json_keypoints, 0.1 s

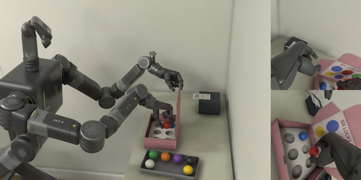R 598 94 879, 26 -16 -95, 74 67 9, 20, tips 15 22 124, 15 71 125, 7 45 63, -10 42 56, -22 41 51. L 632 271 976, 37 -78 -50, -90 -43 0, 12, tips 15 -28 124, 15 -66 126, 7 -43 74, -10 -40 66, -21 -39 59. Base. Camera 746 -1181 1727, -19 87 -46, 98 19 -5
{"right": {"points": [567.0, 113.9, 993.6, 583.4, 80.7, 877.7, 613.2, 107.5, 881.2], "thumb": [14.8, 22.4, 124.5], "index": [14.6, 70.6, 125.3], "middle": [6.6, 44.6, 63.0], "ring": [-10.3, 42.4, 56.0], "little": [-21.8, 41.4, 51.5]}, "left": {"points": [587.3, 365.4, 1035.1, 617.8, 264.4, 975.6, 646.8, 278.3, 975.7], "thumb": [14.8, -27.6, 124.2], "index": [15.0, -66.2, 125.8], "middle": [6.6, -43.3, 73.8], "ring": [-10.0, -40.1, 66.0], "little": [-21.5, -39.0, 59.1]}, "base": [0.0, 0.0, 0.000]}

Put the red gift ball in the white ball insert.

{"right": {"points": [574.9, 126.9, 964.9, 599.1, 98.1, 850.3, 617.4, 114.7, 852.6], "thumb": [15.8, 32.4, 122.8], "index": [15.9, 60.6, 123.5], "middle": [6.6, 44.1, 63.6], "ring": [-10.4, 42.6, 55.8], "little": [-21.2, 40.9, 52.0]}, "left": {"points": [587.5, 365.2, 1034.9, 617.8, 264.2, 975.4, 647.0, 278.1, 975.5], "thumb": [14.4, -26.9, 124.7], "index": [14.7, -66.3, 125.8], "middle": [6.5, -43.6, 73.1], "ring": [-10.0, -40.3, 66.2], "little": [-21.5, -38.9, 59.6]}, "base": [0.1, 0.0, 0.000]}
